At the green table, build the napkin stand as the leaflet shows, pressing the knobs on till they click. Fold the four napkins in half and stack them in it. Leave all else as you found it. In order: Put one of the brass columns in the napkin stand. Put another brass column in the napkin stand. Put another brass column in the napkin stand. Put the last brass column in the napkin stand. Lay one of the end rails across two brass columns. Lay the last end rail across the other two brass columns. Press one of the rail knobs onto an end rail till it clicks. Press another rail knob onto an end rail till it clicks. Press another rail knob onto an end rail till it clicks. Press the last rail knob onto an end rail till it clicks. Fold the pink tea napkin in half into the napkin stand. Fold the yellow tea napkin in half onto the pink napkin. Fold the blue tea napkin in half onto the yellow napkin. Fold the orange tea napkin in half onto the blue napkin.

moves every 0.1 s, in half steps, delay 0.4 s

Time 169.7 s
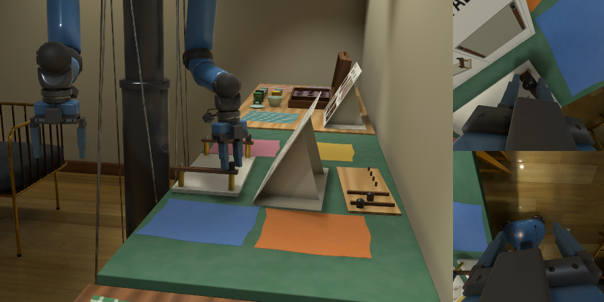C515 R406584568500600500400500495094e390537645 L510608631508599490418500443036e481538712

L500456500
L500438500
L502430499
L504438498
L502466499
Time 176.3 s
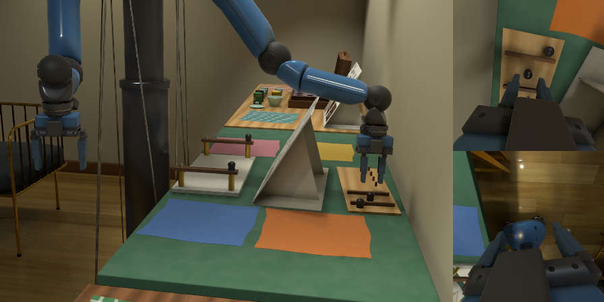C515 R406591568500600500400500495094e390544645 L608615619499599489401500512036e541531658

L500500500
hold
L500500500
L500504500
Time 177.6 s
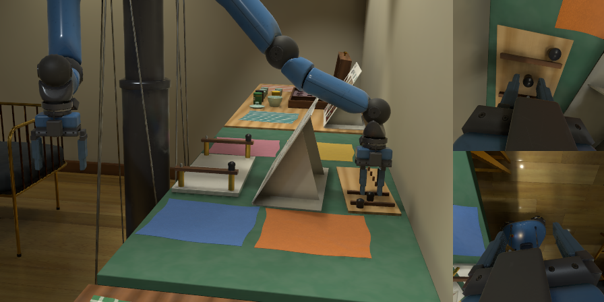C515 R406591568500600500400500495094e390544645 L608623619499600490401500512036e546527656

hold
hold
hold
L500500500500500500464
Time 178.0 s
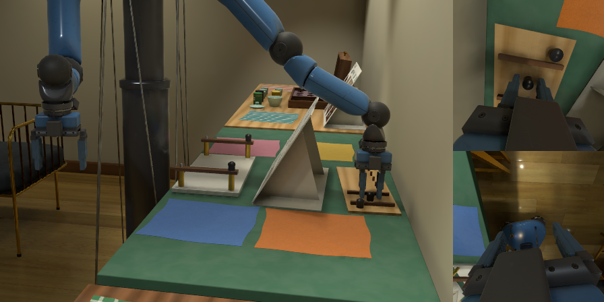C515 R406591568500600500400500495094e390544645 L608625619499600490401500512036e548524655

hold
hold
hold
hold
hold
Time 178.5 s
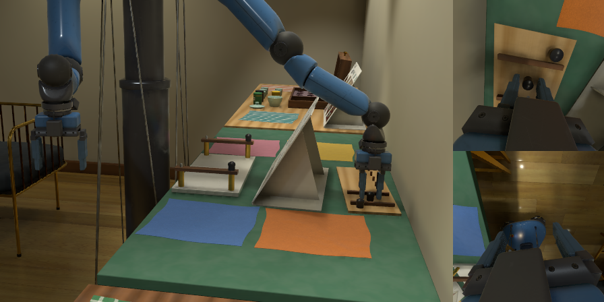C515 R406591568500600500400500495094e390544645 L608625619499600490401500512031e548524655

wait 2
L499494503
L500486500
L500476500
L500466500
L498450501
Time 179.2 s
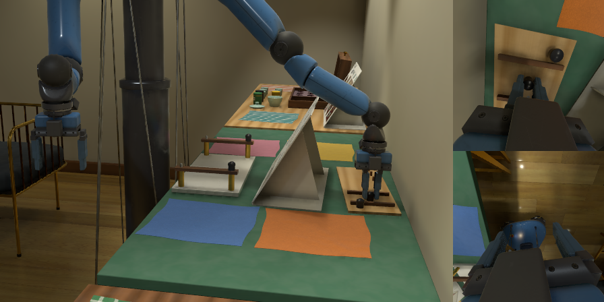C515 R406591568500600500400500495094e390544645 L608625619499600490401500512021e547525655

L498438501
L493442499497500499500
L485446495497498497500
L474436494494498496500
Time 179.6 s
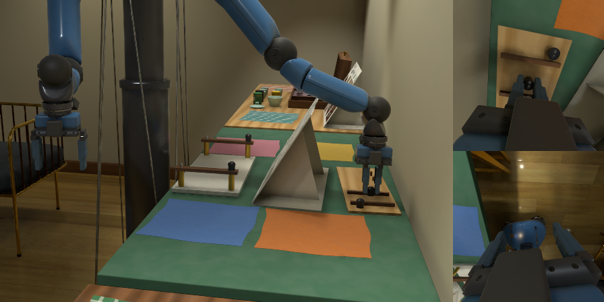C515 R406591568500600500400500495094e390544645 L608619619499600490401500512021e541531658

L467420494491498495500
L465414493491496493500
L462414492491496493500
L460416493491496493500
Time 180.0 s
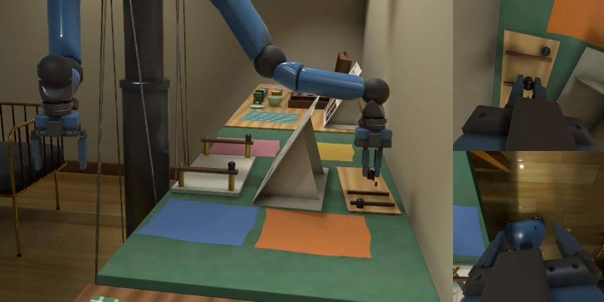C515 R406591568500600500400500495094e390544645 L606606618501599488401502511021e533537662

L460418493490496491500
L458418494490496491500
L456418494490496491500
L453422496489496489500
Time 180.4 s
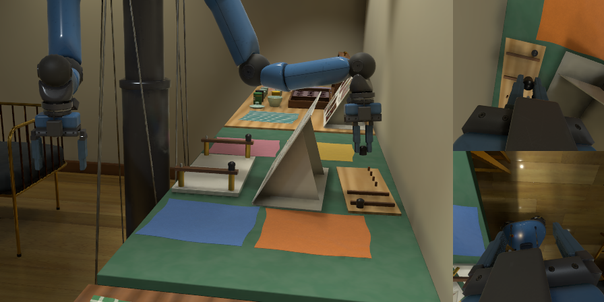C515 R406591568500600500400500495094e390544645 L598586617507598481401509508021e523543666

L448424496491496489500
L444426495492496490500
L440432497492496490500
L428450500492498490500
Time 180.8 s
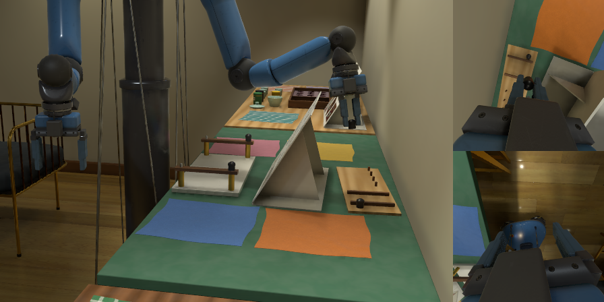C515 R406591568500600500400500495094e390544645 L588568616516595474402517504021e515546668

L418470502492498492500
L413492504498496494500
L410510508502496499500
L409522510505498502500
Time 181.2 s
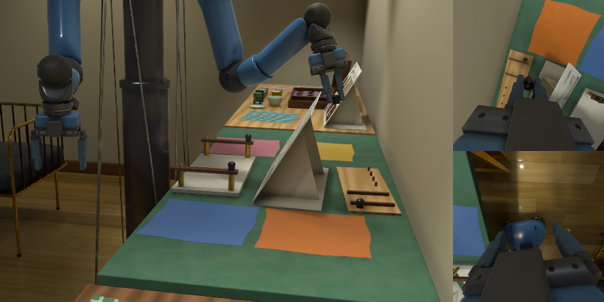C515 R406591568500600500400500495094e390544645 L575553615524592468403525499021e507549671

L411530511508498503500
L415536514509498507500
L416540516508500508500
L416540516508500508500
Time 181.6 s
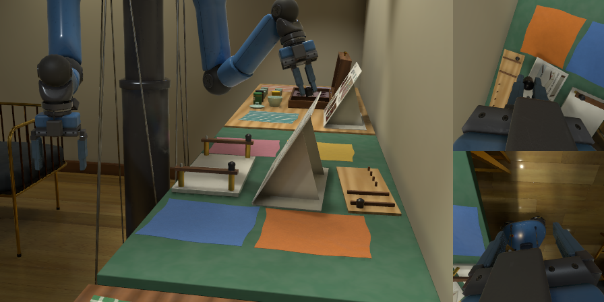C515 R406591568500600500400500495094e390544645 L555552617528591468404528496021e494551680

L416542516508500510500
L418544517508500510500
L419546519507500510500
L420546521507500510500
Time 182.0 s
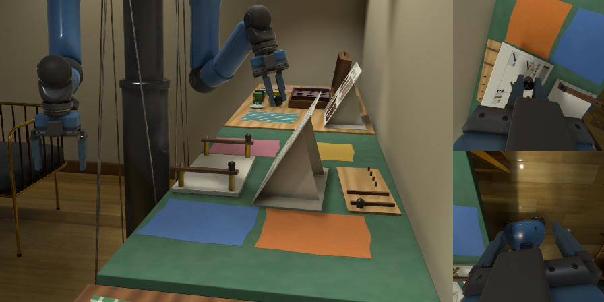C515 R406591568500600500400500495094e390544645 L536560620525593474403525497021e485550692

L421548523507500510500
L421548523505500511500
L419548523505502511500
L419550525505502511500
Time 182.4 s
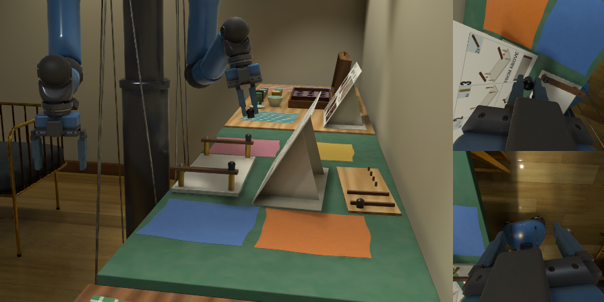C515 R406591568500600500400500495094e390544645 L517570624519596480402519498021e484548706

L421550524505500511500
L421548523505500511500
L422548522505502511500
L427546522505502511500
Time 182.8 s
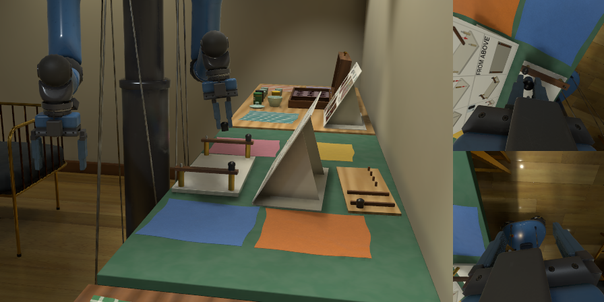C515 R406591568500600500400500495094e390544645 L500581630512598485401512499021e490545717

L434540519504500509500
L449530513503500507500
L464520508
L480510504500500504500
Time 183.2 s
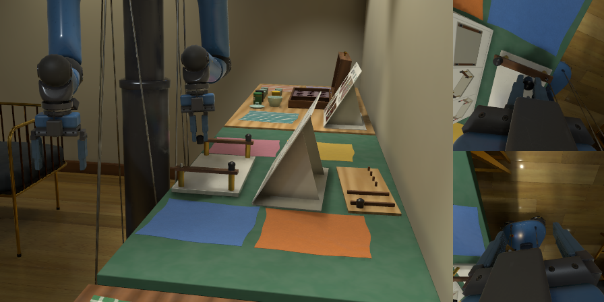C515 R406591568500600500400500495094e390544645 L483592635505599488400505500021e501543719

hold
hold
hold
L500508500
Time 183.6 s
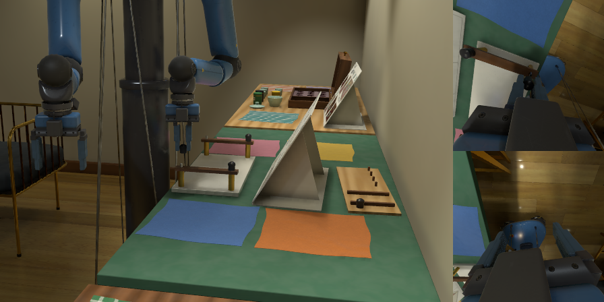C515 R406591568500600500400500495094e390544645 L473598638501599490400501500021e505543717

L499516498
L499516498
L500516500502500499500
L500518500
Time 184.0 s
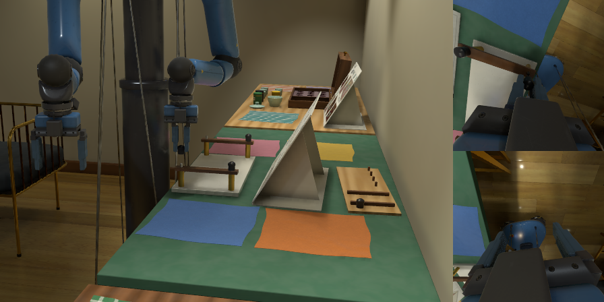C515 R406591568500600500400500495094e390544645 L473598638500599490400500500021e505543717

L499516498
L500508500
hold
hold
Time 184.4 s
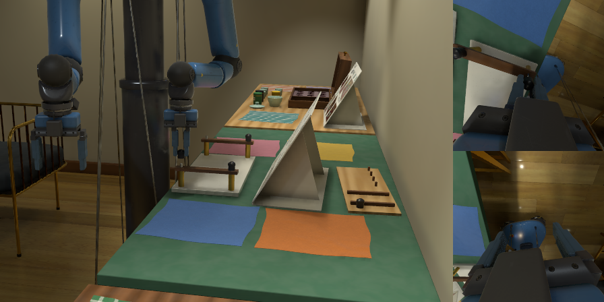C515 R406591568500600500400500495094e390544645 L473602638501600490400501500021e505544716

L500502500
L500504500
L500506500
L500506500
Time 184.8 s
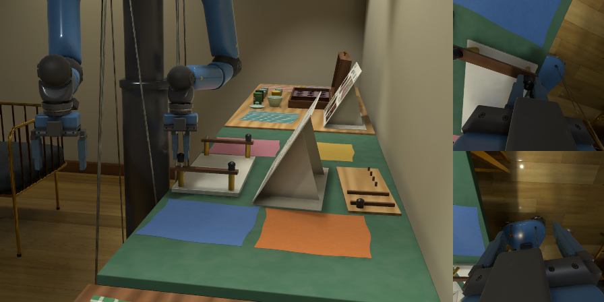C515 R406591568500600500400500495094e390544645 L473604638501600490400500500021e505544716

L500506500
L500506500
L501506502
L501508502
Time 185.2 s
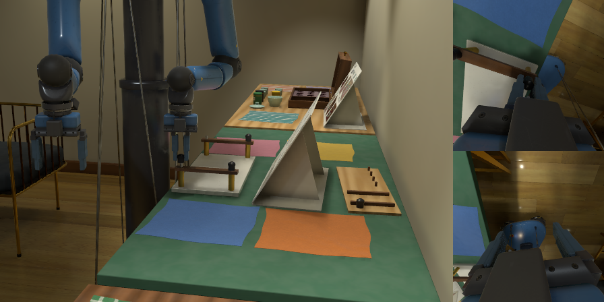C515 R406591568500600500400500495094e390544645 L473605638501600490400501500021e505544716

L500508500499500503500
L500506500
L501506502
L500506500
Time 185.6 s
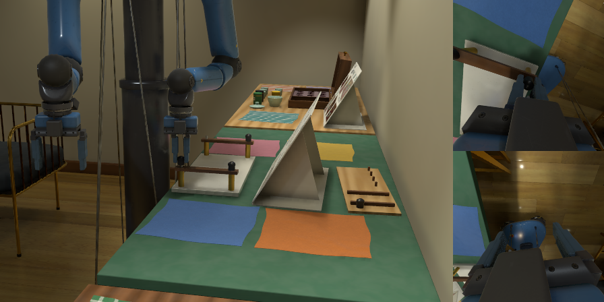C515 R406591568500600500400500495094e390544645 L473607638501600490400501500021e505544716

L500508500
L500500500
hold
L500500500
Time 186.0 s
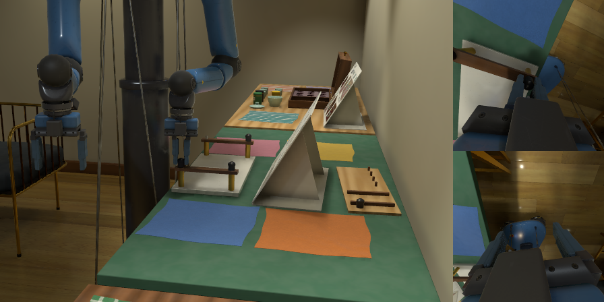C515 R406591568500600500400500495094e390544645 L473608638499599490400499500021e505543717

hold
hold
hold
hold
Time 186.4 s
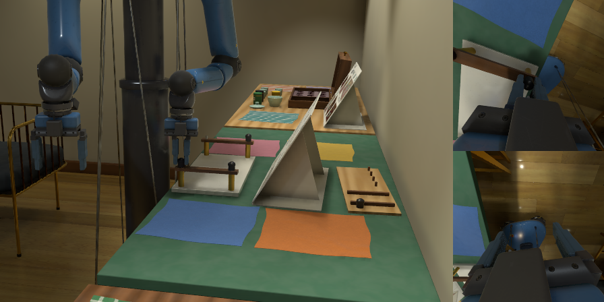C515 R406591568500600500400500495094e390544645 L473608638499599490400499500021e505544717

L500502500
L500504500
hold
L500506500
L500508500
L500510500
hold
L500510500
L500512500
hold
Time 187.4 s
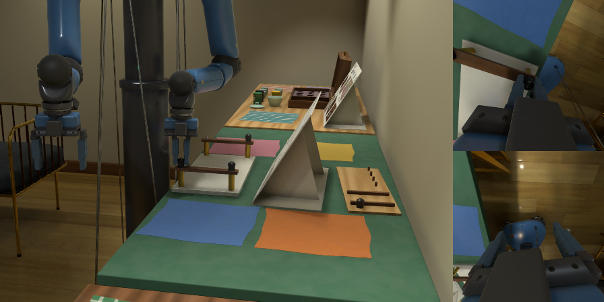C515 R406591568500600500400500495094e390544645 L473608638499599490400499500021e505544717

L500514500
L500516500
L500518500
hold
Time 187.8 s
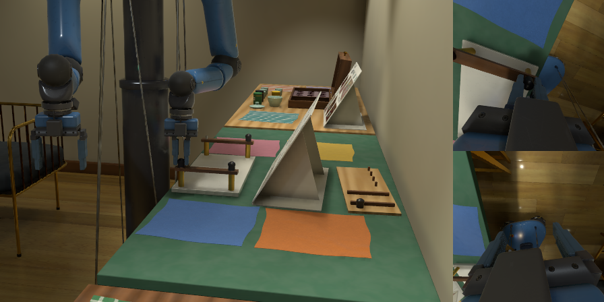C515 R406591568500600500400500495094e390544645 L473608638500599490400500500021e505544717

L500520500
L500522500
L500524500
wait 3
L500516500
L500512500
